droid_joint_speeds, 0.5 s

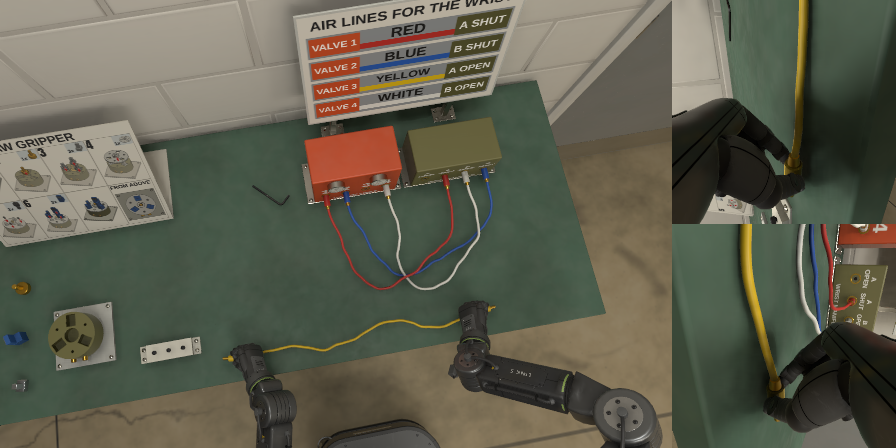R joints 76 39 -123 95 14 -71 64, 548 -288 16, 15 -69 -71, 97 26 -5, 2, tips 13 29 104, 13 50 106, 6 36 54, -8 34 49, -18 34 44. L joints 9 13 -12 95 -23 -61 -12, 548 307 16, 15 69 -71, -96 26 5, 2, tips 12 -28 104, 13 -49 106, 6 -37 55, -8 -34 49, -18 -34 44. Torso joints 844. Base. Camera 530 73 1263, 23 -4 -97, -18 -98 0

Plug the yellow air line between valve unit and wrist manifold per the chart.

[0.32, 0.18, -0.03, 0.32, 0.03, 0.00, -0.23, 1.00, -0.002, -0.029, 0.018, -0.006, 0.030, 0.020, 0.000, 0.002, -0.002, -0.002, 0.002, -0.002, 0.000, 0.000, 0.000, 0.11, 0.12, 0.01, 0.31, 0.27, -0.21, -0.29, 1.00, -0.004, 0.029, 0.017, -0.007, -0.029, 0.022, 0.000, -0.002, -0.004, -0.002, -0.004, -0.004, -0.001, -0.002, -0.002, -0.002, 0.000, 0.000, 0.000]
